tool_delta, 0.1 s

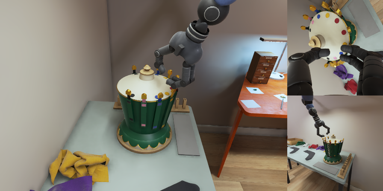R 88 293 611, -35 89 31, 65 46 -60, 27, tips 0 -26 159, 15 24 160, -15 24 160. Base. Camera 619, 1 52 85, 100 -3 0

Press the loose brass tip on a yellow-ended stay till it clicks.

R507504515500500500499t500500500i500500500m500501500 B500500500
